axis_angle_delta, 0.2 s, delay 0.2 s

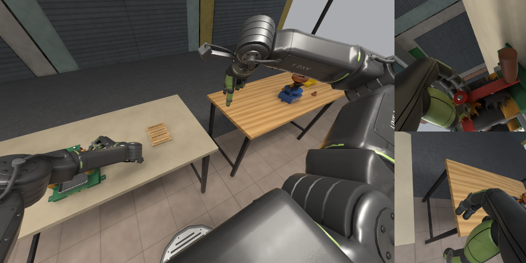R 413 -338 1157, 1 0 -100, 82 -57 1, 58, tips 15 10 124, 24 83 125, 6 83 125, -10 41 66, -21 39 59. L 606 222 921, 8 97 -23, -100 7 -3, 12, tips 15 -33 123, 24 -59 125, 3 -61 124, -10 -43 56, -22 -42 50. Base. Head -28 47. Camera 94 -42 1424, 60 -32 -73, -47 -88 0

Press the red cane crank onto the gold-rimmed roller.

right position: 0.0 -0.1 0.0; gripper: 5.7; thumb: 0.0 0.0 0.0; index: 0.0 0.1 0.0; middle: 0.0 0.1 0.0; little: 0.0 0.0 0.0
left position: 0.0 -0.6 0.0; rotation: 0.63 -0.27 0.73 0.7; gripper: 0.1; thumb: 0.8 -4.4 -2.7; index: -0.4 2.5 -1.2; middle: 0.2 2.3 -1.2; ring: 0.0 0.1 0.0; little: 0.0 0.0 0.0
base: 0.0 0.0 0.0
